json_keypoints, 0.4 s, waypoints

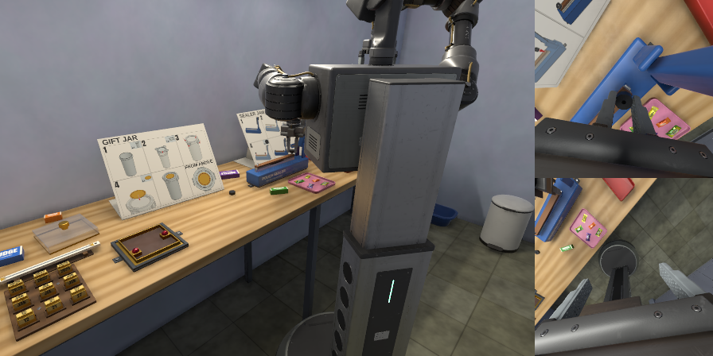R 353 -157 478, 0 0 -100, 0 -100 0, 110. L 623 80 110, 0 0 -100, -48 -88 0, 25. Base. Camera -757 459 563, 91 -17 -39, -18 -98 1
{"right": {"points": [353.0, -157.0, 597.5, 353.1, -91.7, 477.7, 353.1, -221.7, 477.4]}, "left": {"points": [623.6, 79.6, 229.7, 612.5, 60.5, 109.7, 634.1, 99.9, 109.8]}, "base": [0.0, 0.0, 0.000]}

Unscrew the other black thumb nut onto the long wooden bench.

{"right": {"points": [352.9, -156.9, 597.5, 353.0, -91.6, 477.7, 353.1, -221.6, 477.4]}, "left": {"points": [612.7, 96.5, 268.9, 607.6, 88.6, 148.9, 617.8, 105.8, 149.0]}}
